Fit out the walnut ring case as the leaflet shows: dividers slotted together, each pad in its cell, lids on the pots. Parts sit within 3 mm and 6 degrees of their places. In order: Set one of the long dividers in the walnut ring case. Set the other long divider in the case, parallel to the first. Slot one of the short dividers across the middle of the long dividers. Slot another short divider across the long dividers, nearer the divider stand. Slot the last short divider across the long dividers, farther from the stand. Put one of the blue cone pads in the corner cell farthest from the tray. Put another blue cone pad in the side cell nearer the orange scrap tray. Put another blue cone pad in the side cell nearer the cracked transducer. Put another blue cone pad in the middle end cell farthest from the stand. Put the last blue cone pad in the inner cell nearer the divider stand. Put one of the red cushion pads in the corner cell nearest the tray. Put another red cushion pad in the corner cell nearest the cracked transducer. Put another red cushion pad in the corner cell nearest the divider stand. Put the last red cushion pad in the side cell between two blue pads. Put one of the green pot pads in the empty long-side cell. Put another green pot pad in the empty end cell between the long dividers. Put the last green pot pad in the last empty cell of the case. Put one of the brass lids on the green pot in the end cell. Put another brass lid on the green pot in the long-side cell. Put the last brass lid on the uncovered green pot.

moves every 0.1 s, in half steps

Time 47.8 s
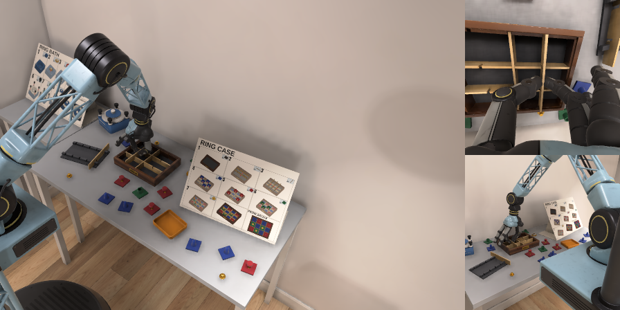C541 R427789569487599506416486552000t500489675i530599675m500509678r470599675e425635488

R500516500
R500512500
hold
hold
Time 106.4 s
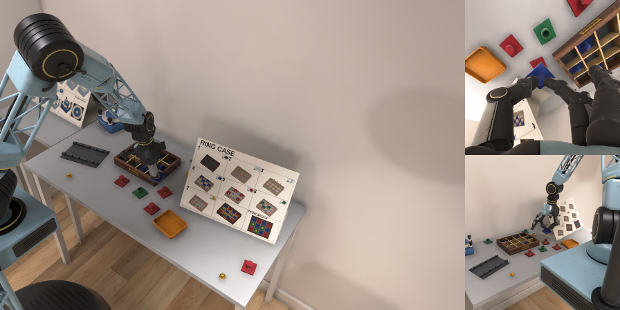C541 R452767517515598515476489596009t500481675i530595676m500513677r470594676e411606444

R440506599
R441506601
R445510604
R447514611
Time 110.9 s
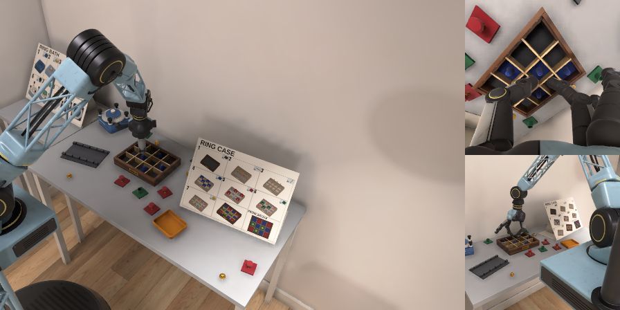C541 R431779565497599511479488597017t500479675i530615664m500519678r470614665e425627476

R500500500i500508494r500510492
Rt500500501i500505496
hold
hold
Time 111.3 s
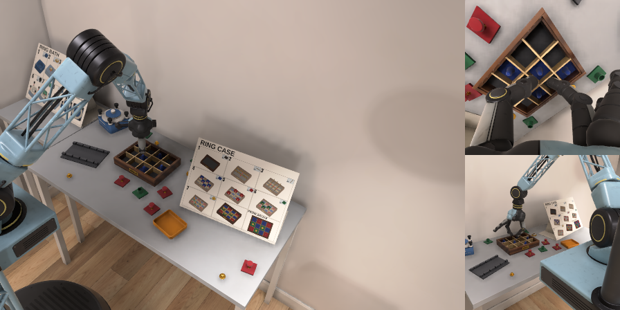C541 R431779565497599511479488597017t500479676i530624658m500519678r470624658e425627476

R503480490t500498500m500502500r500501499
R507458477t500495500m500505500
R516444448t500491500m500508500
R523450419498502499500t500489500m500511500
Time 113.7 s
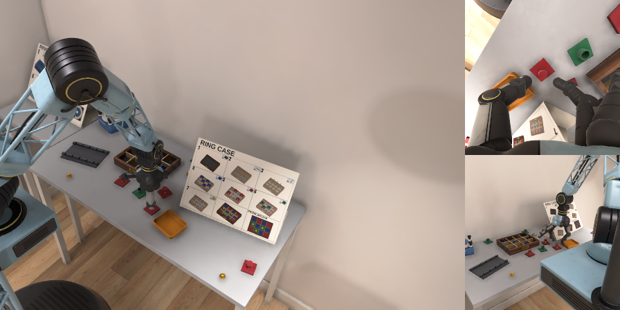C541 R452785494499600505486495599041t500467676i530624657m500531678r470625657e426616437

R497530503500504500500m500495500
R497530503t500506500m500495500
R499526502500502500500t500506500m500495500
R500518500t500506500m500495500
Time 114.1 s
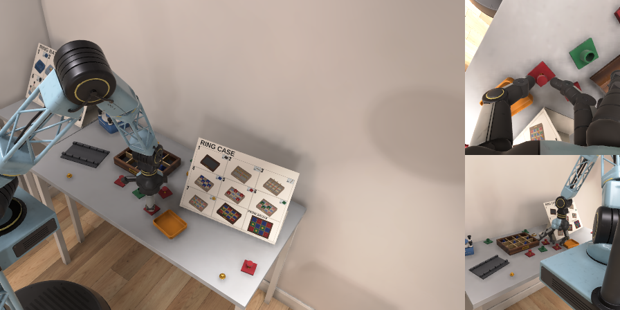C541 R452791494499600505488495599027t500474676i530624657m500525678r470625657e429619442

R501508498t500506500m500495500
Rt500506500m500495500
Rt500506500m500495500
Rt500502499m500497499
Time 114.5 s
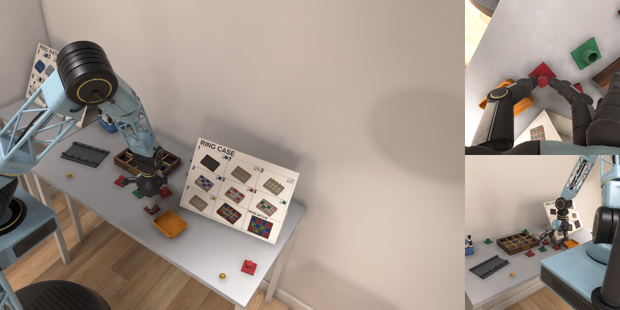C541 R452792494499600505489495599018t500480677i530624657m500521679r470625657e430620442

Rt500504498i500497503m500492497r500496504
Rt500507496i500493506m500487494r500493506
Rt500508497i500493506m500487495r500493506
Rt500509497i500492506m500487496r500492506
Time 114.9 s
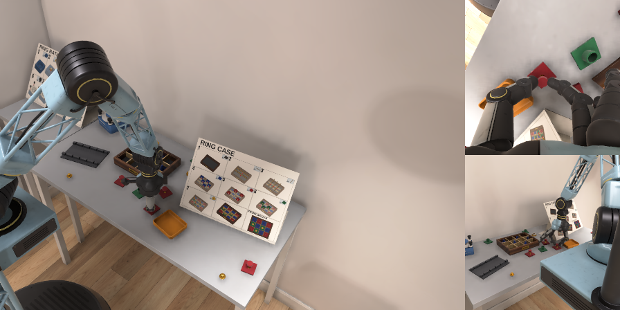C541 R452792494499600505489495599016t500480676i530618663m500519677r470618662e430620442

Ri500492506m500487496r500492506
R499488502i500492506r500492506
R499466502i500492505r500492505
R497438516501498498500i500492505r500492505
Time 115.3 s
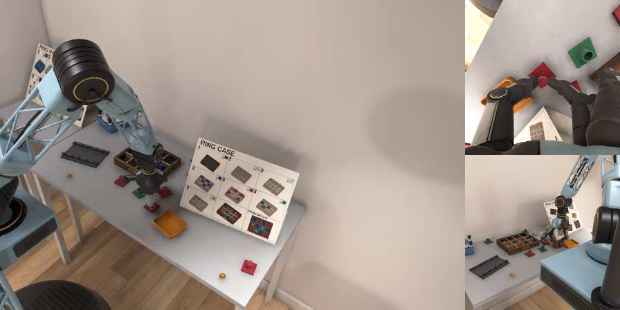C541 R452788495500600505488495599016t500480676i530608670m500519678r470608669e428618441

R494418538500496494500i500492505r500492505
R490420572501494490500i500492505r500492505
R485438602502492488500
R485464617502492488500e476494557
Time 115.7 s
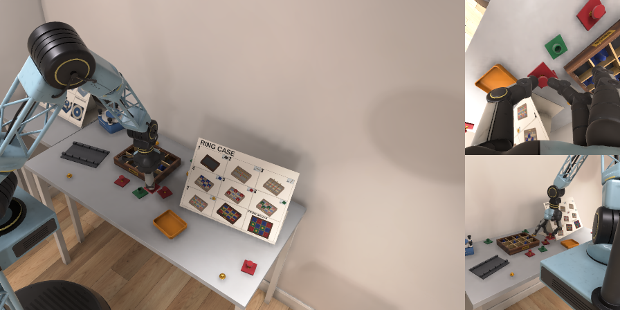C541 R450773510507600506484495598016t500480676i530600675m500519678r470600675e417610444

R486484621502492486500e492506567
R485500615502492488500e497514577
R485516608504492489500e497520585
R488528593503494490500e500524580
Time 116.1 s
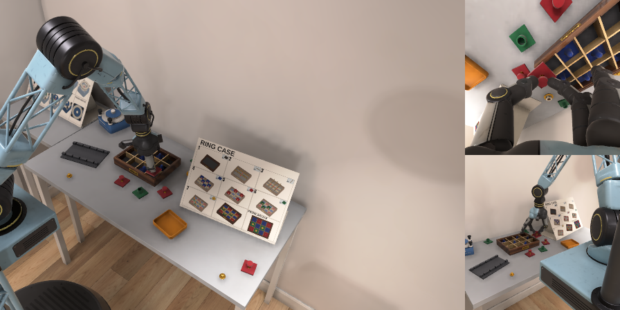C541 R448774533514599508478496597016t500480676i530599675m500519678r470599675e416613459

R490534558e504524562
R496528526
R500518506503498499500
hold
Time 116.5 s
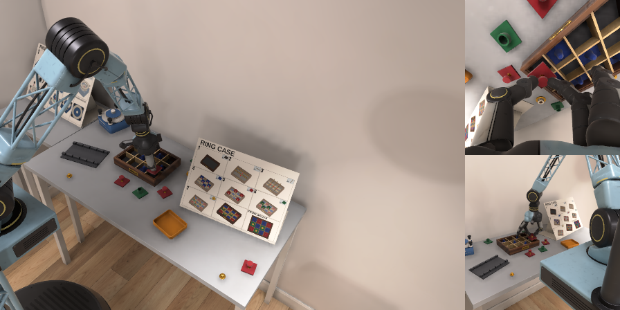C541 R447779538516598509477495597016t500480676i530599675m500519678r470599675e417617468

R500500500
hold
hold
R498508499
R496520499
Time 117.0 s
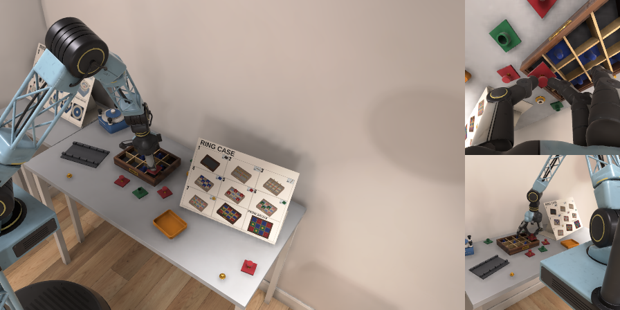C541 R447780539516598509476495597016t500480676i530599675m500519678r470599675e417617468

R492522498
R489512496
R490506497500500506500
R498508499498500512500
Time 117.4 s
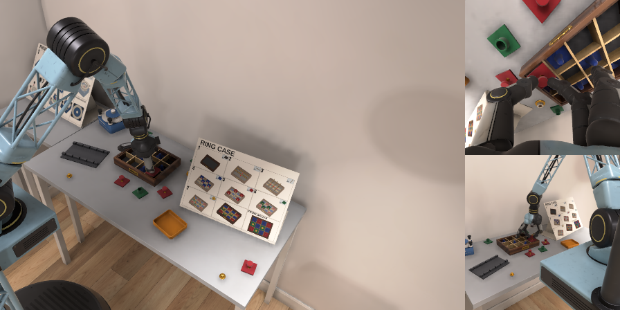C541 R445782538516598509476495597016t500480676i530599675m500519678r470599675e418618470

R508514500497502516500
R508516500497500518500
R508516502497500518500
R512516502497500518500
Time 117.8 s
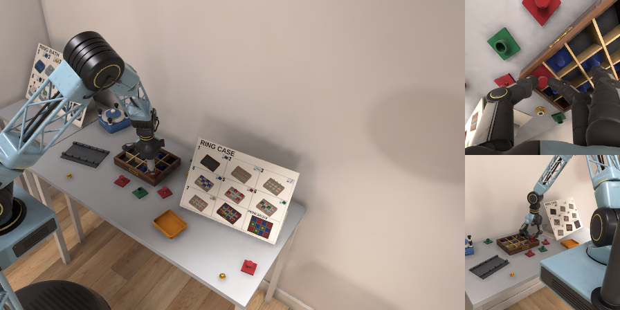C541 R446785538504600507477494597016t500480676i530599675m500519678r470599675e429625464

R508514502
R504512501
hold
R500502500
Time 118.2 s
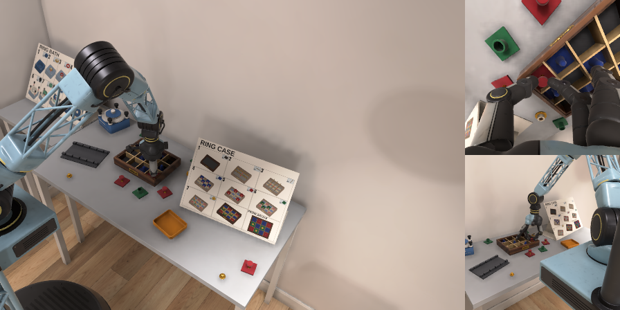C541 R447788539499600506478494597016t500480676i530599675m500519678r470599675e434629463

hold
hold
hold
R500502500t500505498m500492497
Rt500501500m500499500
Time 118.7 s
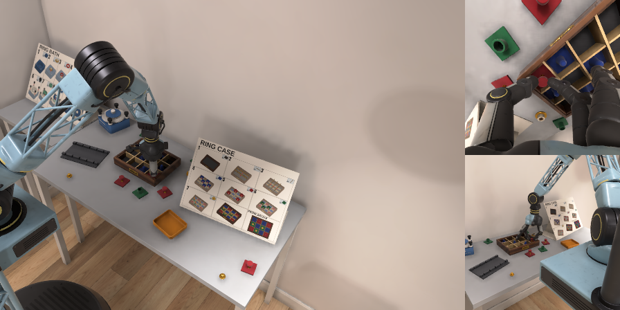C541 R447788539499600506478494597016t500480676i530599675m500520678r470599675e434629463

Rt500499500m500501500
hold
R500498500t500499500m500500499
R500496500t500498500m500501500
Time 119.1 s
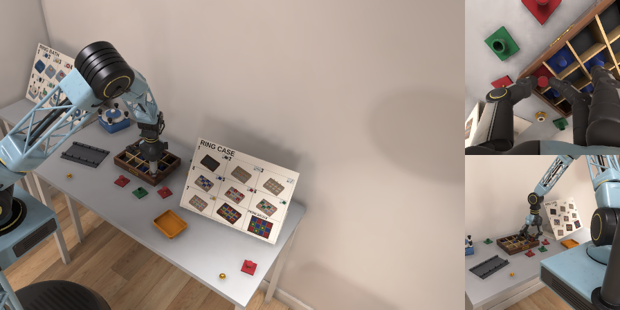C541 R447788539499600506478494597020t500479676i530599675m500522678r470599675e434629463

R500490500t500496500m500503500
R500482500
R500472500i500510494m500501500r500509494
R501462498i500515491r500514491
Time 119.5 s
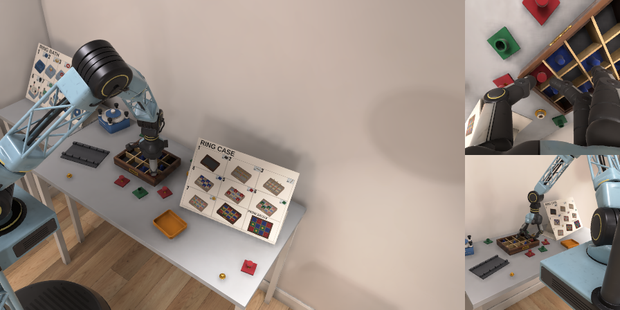C541 R447785539499600506478494597025t500475676i530601674m500524678r470601674e432627462

R501458498i500515490r500515490
R500460500499500502500i500512491r500516489
R497476501i500509493r500512491
Ri500510492r500508493
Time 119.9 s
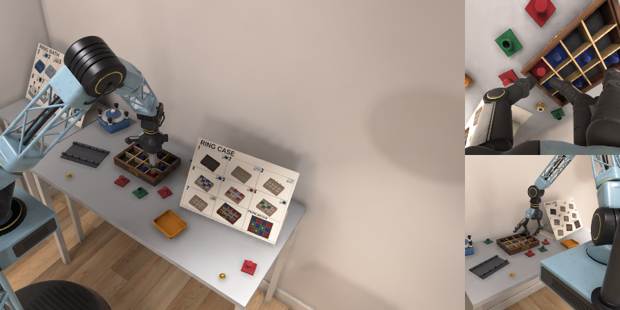C541 R447777539498600506478494597026t500475676i530618663m500524678r470621661e430623458

R500500500r500503497
R500500500r500504497
Rr500503497
R504494493500502500500t500497500i500501499m500503500r500504496
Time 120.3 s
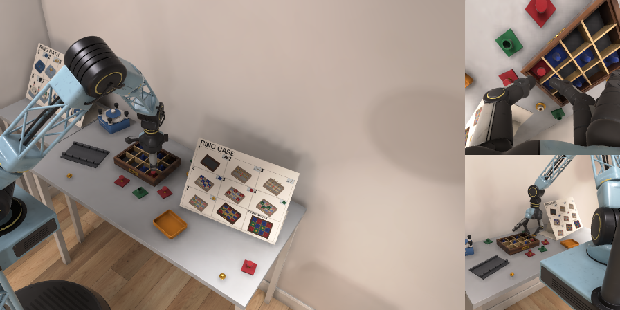C541 R447777539498600506478494597026t500475676i530624658m500524678r470623659e430624458

R512486483500504500500t500493500m500506500r500502498
R526482464501510504500t500492500m500508500
R539486447504518508500
R555498431505526512500m500503500e527508427
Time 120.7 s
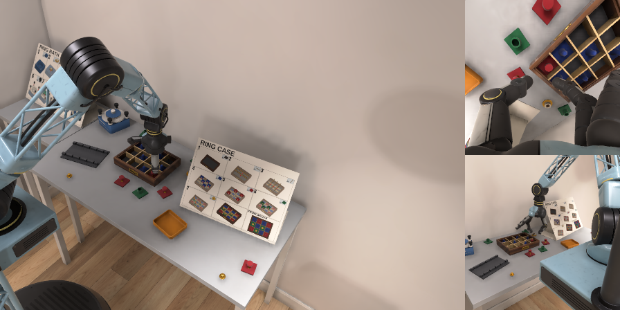C541 R451775532496600507485493599039t500468676i530623658m500531678r470625657e430622451

R559512424507530513500e534516423
R553526431505530512500e537524434
R540540445505524510500e534528456
R525542468504516508500e530528478
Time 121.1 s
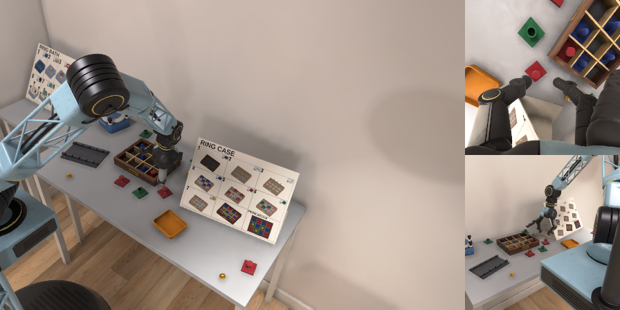C541 R461778520491599511503489599042t500467676i530623658m500531678r470625657e437626438

R511536485501510503500e523522494
R504522495500504500500e514512502
R499512497e505506504
Re499500504
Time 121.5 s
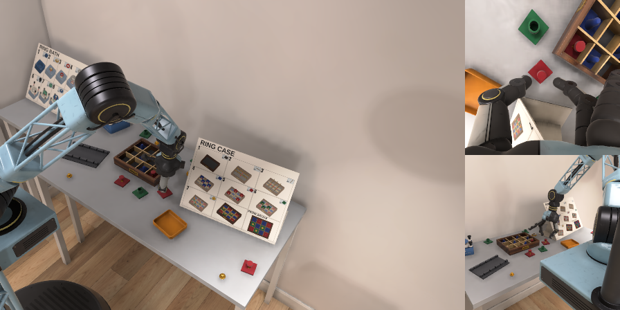C541 R463784517489599513509488599042t500467676i530623658m500531678r470625657e441629437

hold
hold
R497510503t500502500m500498500
R497520503t500506500m500494500
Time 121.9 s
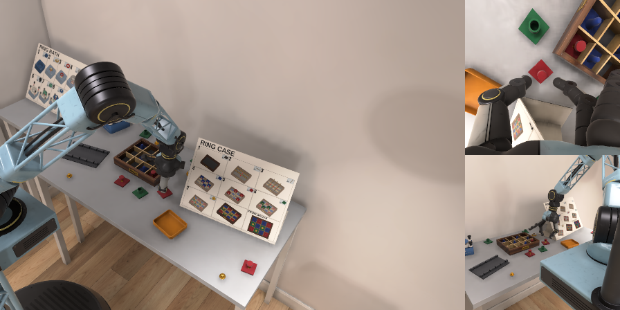C541 R463785517489599513509488599041t500467676i530623658m500531678r470625657e440629438

R494530505
R497530503t500506500m500494500
R497526501t500506500m500494500
R499518502t500506500m500494500
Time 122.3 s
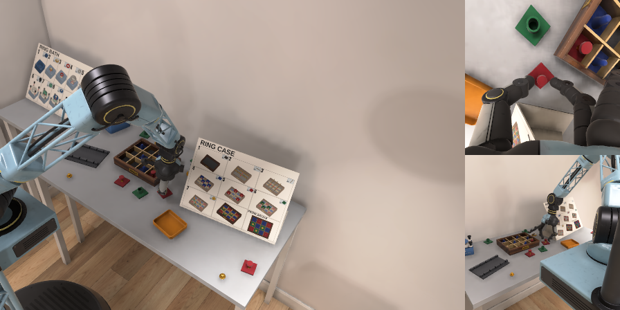C541 R462791518489599513509488599027t500474676i530623658m500524678r470625657e443632441

Rt500506500m500494500
Rt500506500m500494500
Rt500506500m500494500
Rt500502499i500501499m500496498r500499501
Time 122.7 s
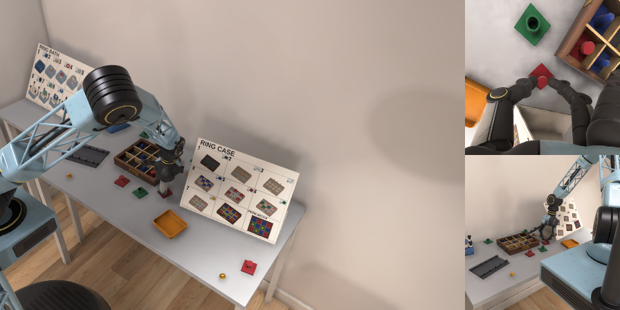C541 R462792518489599513509488599018t500479677i530623658m500520679r470625657e443633442

Rt500505498i500498501m500490496r500495505
Rt500508496i500494505m500486494r500493506
Ri500492507r500493506
Rt500510497i500493505m500486495r500492506
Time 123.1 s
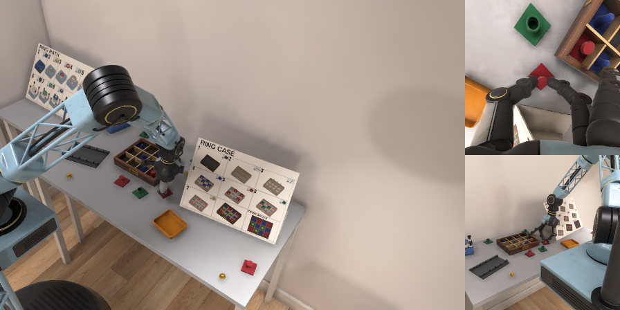C541 R462792518489599513509488599016t500479676i530615666m500518678r470618663e443633442

Rt500509497i500494504r500492506
R500488500i500495503r500492506
R500466500i500493504r500492505
R500438515501496498500i500493504r500492505
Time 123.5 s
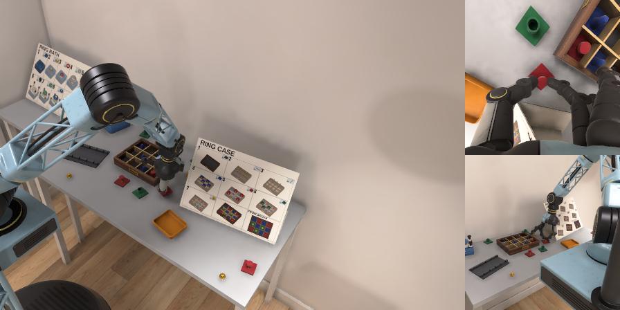C541 R462789518489599513509488599016t500479676i530608670m500519678r470609669e442631441

R496418539500488494500i500493504
R497420570499482491500i500493504r500494504
R494436601500478487500
R496462620500476487500e489504568
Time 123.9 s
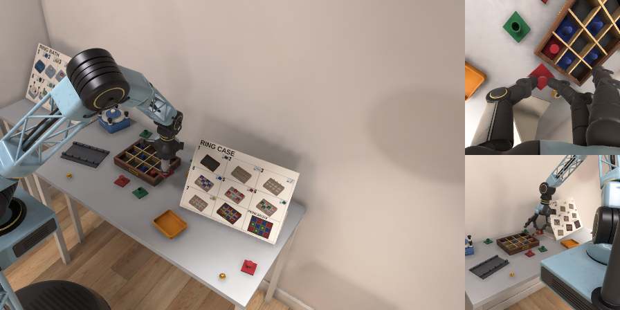C541 R462773533495599512495488599016t500479676i530599675m500519678r470602674e435625445

R494482628500476485500i500498501r500500499e500518580
R496502622502478488500e506528583
R495518611504482489500r500501499e506532581
R497530585503486490500i500499500r500496502
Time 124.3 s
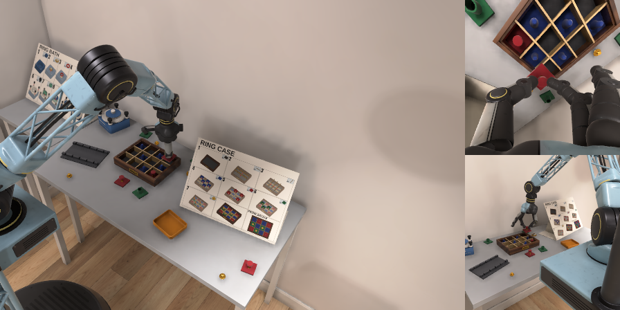C541 R461774557501599512480488597016t500479676i530598675m500519678r470602673e436630461

R499536550
R500528519i500498500
R501514504503500499500i500497501r500497501
R500504500
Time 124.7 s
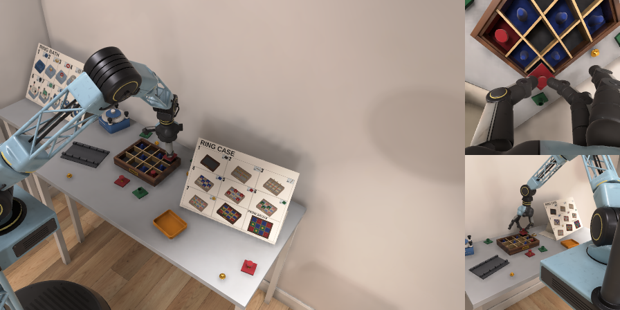C541 R461779561502599513478488597016t500479676i530596676m500519678r470597676e437634468

hold
Rr500499500
R500502500
R500514500500498500500
R500524500497498501500
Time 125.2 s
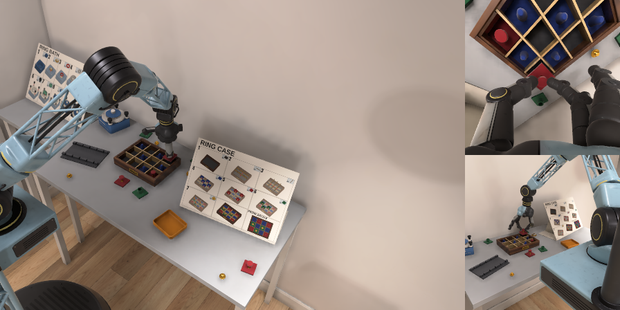C541 R461780561502599513477488597016t500479676i530595676m500519678r470595676e437635468

R494522498
R488510498
R490506497500500506500
R500508500498500512500
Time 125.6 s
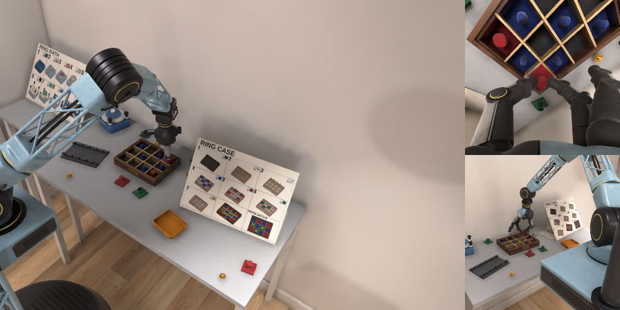C541 R459783561501599512477489597016t500479676i530595676m500518678r470595676e438636469

R510514501497500516500
R508516502497500518500
R508516502497500518500
R510514501497500516500
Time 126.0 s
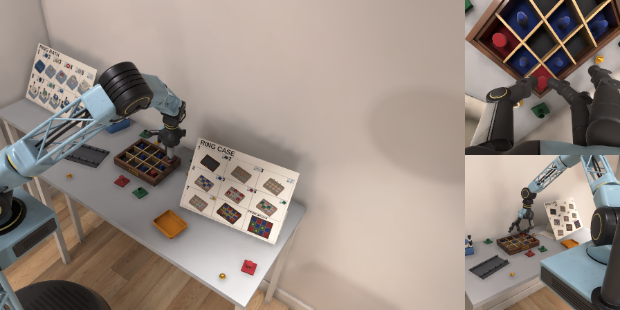C541 R461786561489599510478488597016t500479676i530595676m500518678r470595676e446645467

R508512502497500510500
R502510501
hold
hold
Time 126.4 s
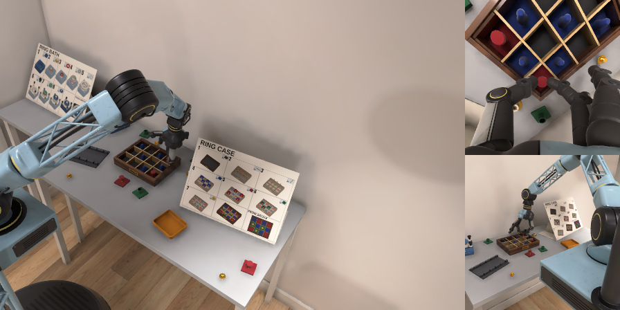C541 R462788562485599508479489597016t500479676i530595676m500518678r470595676e449649467

hold
R500500500t500507498m500489497
R500502500t500502499m500496499
Rt500499500m500500499
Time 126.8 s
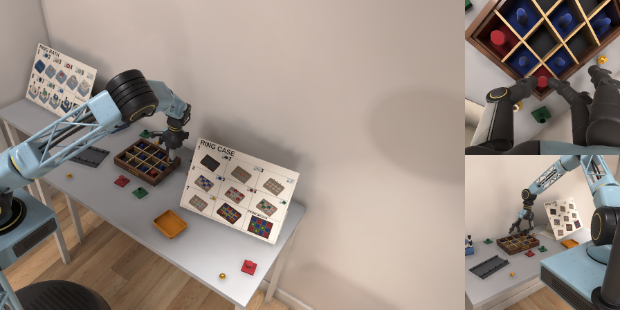C541 R462788561485599508479489597017t500479676i530595676m500519679r470595676e449649467

R500500500m500500499
R500498500t500499500m500500499
R500496500t500498500m500501500
R500490500t500496500m500503500
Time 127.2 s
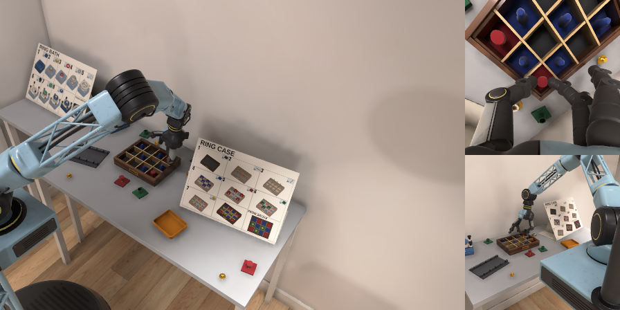C541 R462788562485599508479489597020t500478676i530595676m500521678r470595676e449649467

R500484500t500496500m500503500
R501472498i500509496r500509496
R501462498t500499500i500517491m500501500r500519490
R500456500i500520488r500520488e493482483
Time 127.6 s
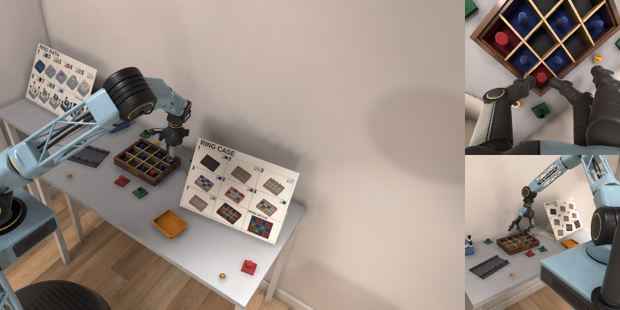C541 R462784561485599508479489597026t500474676i530599674m500523678r470599674e447646466

R497460501i500516489r500516489
R500476500i500514489r500513490
Ri500510492r500509493
Rr500506495
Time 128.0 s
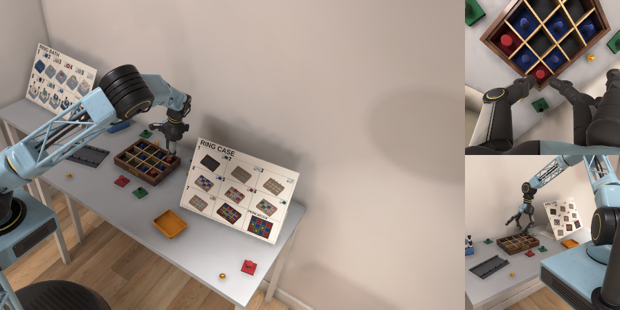C541 R462777561485599508479489597026t500474676i530621660m500524678r470622659e446644464

Ri500503497
hold
R493490496t500497500i500501499m500503500
R483474488t500493500m500507500
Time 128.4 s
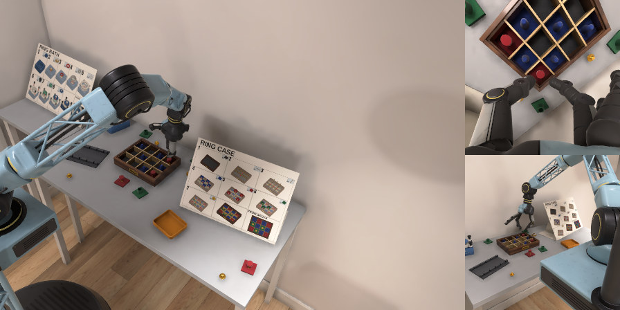C541 R461777561485599508479489597027t500474676i530624657m500524678r470624657e446643463

R458462472503498499500t500492500m500508500
R433464454503498497500
R413476437506498495500
R404488431506498494500
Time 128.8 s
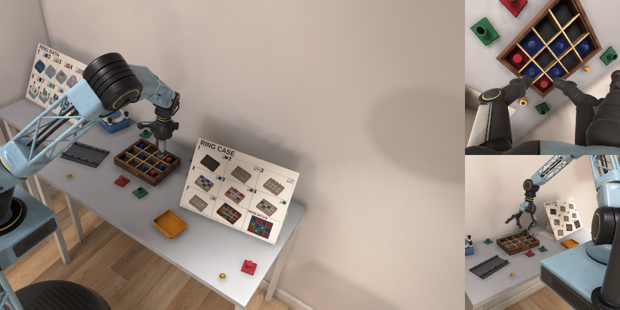C541 R450771553487599511478487597042t500467676i530625657m500532678r470624657e438631457

R399498429506496494500
R398506431506496494500e442440470
R400516431506496495500
R404528431506496495500
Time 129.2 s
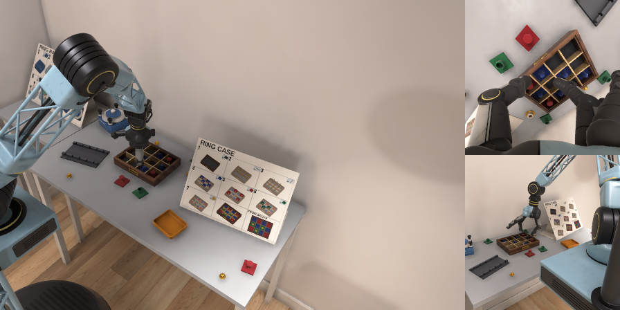C541 R430771539492598515475483595043t500466676i530624657m500532678r470624657e426618451

R414540440506498495500
R433552454503498497500
R458552472
R481544486500498500500
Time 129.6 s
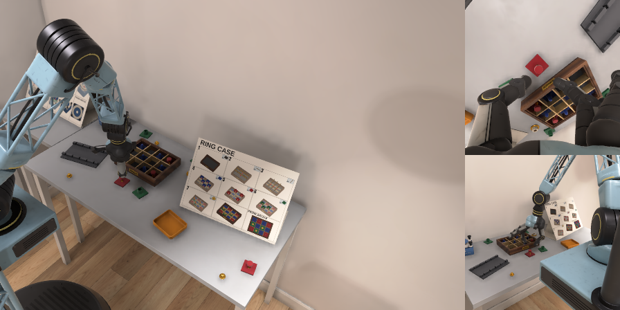C541 R416781529494598518473481594043t500466676i530624657m500532678r470624657e418614457

R493526496
R499512497
hold
hold
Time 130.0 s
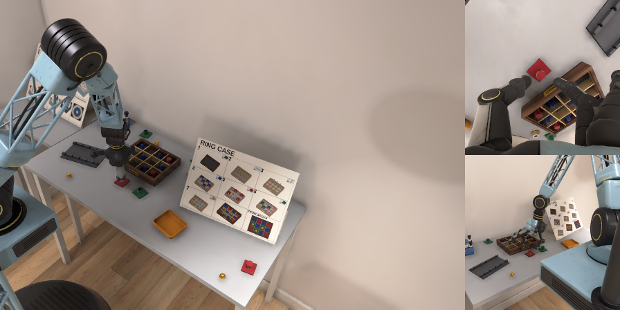C541 R415784529494598518472481594043t500466676i530624657m500532678r470624657e418615460

hold
R499510502t500502500m500498500
R499520502500498500500t500506500m500495500
R499530504500496500500m500495500
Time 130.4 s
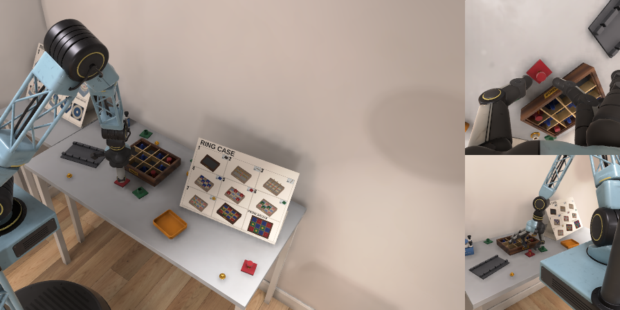C541 R415787529494598518472481594037t500469676i530624657m500529678r470624657e419616462

R499532504t500506500m500495500
R499526502t500506500m500495500
R500518500t500506500m500495500
Rt500506500m500495500
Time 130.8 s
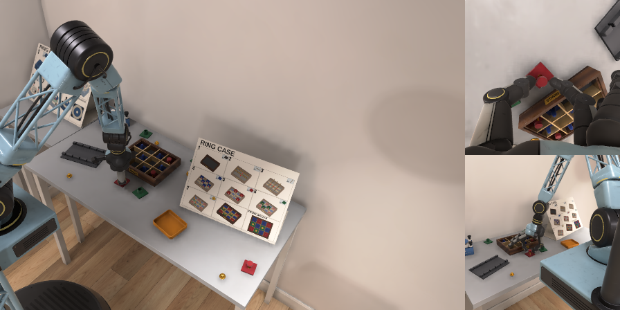C541 R415792529494598518471481594025t500476676i530624657m500523678r470624657e420619467

Rt500506500m500495500
Rt500506500m500495500
Rt500502500m500495500
Rt500503499i500499501m500495498r500499501
Rt500506497i500496503m500490496r500494505
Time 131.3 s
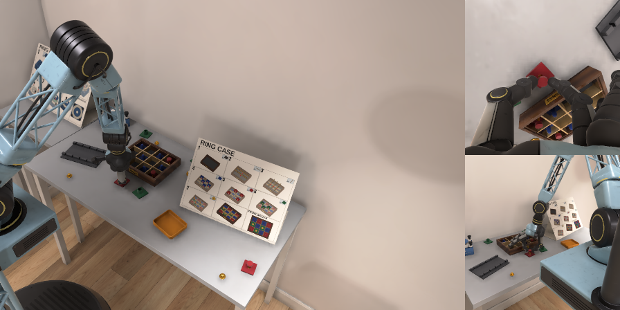C541 R415792529494598518471481594018t500479677i530624657m500520679r470624657e419619468

Rt500509496i500493506m500486494r500493506
Ri500492506m500487495r500492506
Rt500509497i500492506m500487495r500492506
R500490500i500492506r500492506
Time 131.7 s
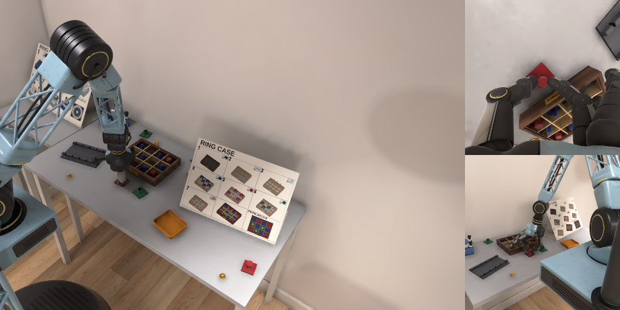C541 R415792529494598518471481594016t500480676i530616663m500519678r470616664e419619468

R499470502i500492505r500492505
R498448514501500496500i500492505r500492505
R495432536502502492500i500492505r500492505
R492436567504506487500i500493504r500492505e441466509
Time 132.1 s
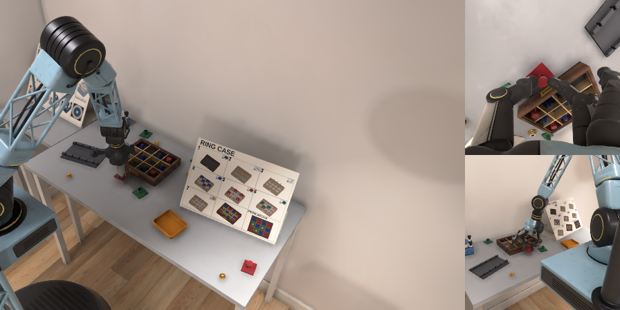C541 R415783532497598519471481594016t500480676i530607669m500519678r470606671e415614463

R490452593505508485500i500493504r500492505e444480539
R487476603505508485500i500493504r500494503e460500561
R488494601505508485500e478514564
R491506583504506489500i500494503r500498501
